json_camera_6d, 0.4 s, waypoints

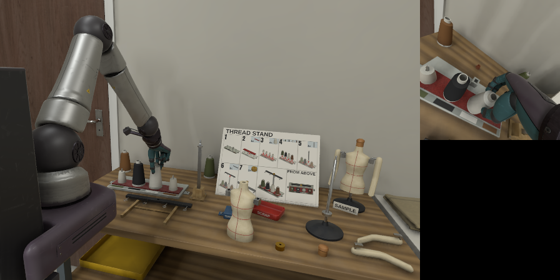R -229 120 1147, -7 97 25, 24 -22 94, 37, tips 14 20 124, 24 72 126, 6 71 125, -10 42 56, -22 42 51. Base. Camera 507, 5 -97 -24
{"arm": {"position": [-0.229, 0.120, 1.147], "rotation": [-0.967, -0.131, 0.219, 0.244, -0.223, 0.944], "gripper": 0.037, "thumb": [0.014, 0.020, 0.124], "index": [0.024, 0.072, 0.126], "middle": [0.006, 0.071, 0.125], "ring": [-0.010, 0.042, 0.056], "little": [-0.022, 0.042, 0.051]}, "base": [0.000, 0.000, 0.000]}

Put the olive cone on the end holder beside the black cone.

{"arm": {"position": [-0.216, 0.080, 1.143], "rotation": [-0.956, -0.140, 0.259, 0.286, -0.233, 0.930], "gripper": 0.066, "thumb": [0.015, 0.007, 0.124], "index": [0.024, 0.087, 0.126], "middle": [0.006, 0.087, 0.125], "ring": [-0.010, 0.041, 0.062], "little": [-0.021, 0.040, 0.054]}, "base": [0.000, 0.000, 0.000]}
